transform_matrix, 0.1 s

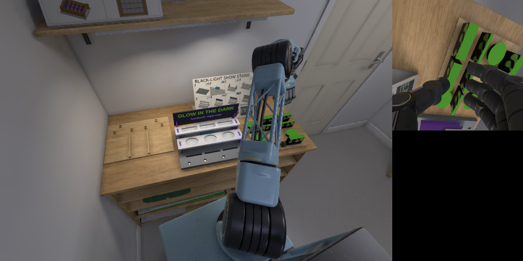R 599 -637 1042, -21 4 -98, -97 -12 20, 25, tips 0 -25 175, 30 23 178, 0 23 178, -30 22 178. Base. Camera 11 174 1779, 59 -25 -77, -38 -92 0
matrix: 0.111 -0.972 -0.209 0.599 -0.992 -0.122 0.044 -0.637 -0.068 0.202 -0.977 1.042; gripper: 0.025; thumb: 0.000 -0.025 0.175; index: 0.030 0.023 0.178; middle: 0.000 0.023 0.178; ring: -0.030 0.022 0.178
base: 0.000 0.000 0.000

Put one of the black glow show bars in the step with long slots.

matrix: -0.108 -0.968 -0.227 0.590 -0.994 0.100 0.048 -0.681 -0.024 0.230 -0.973 1.018; middle: 0.000 0.024 0.178; ring: -0.030 0.023 0.178
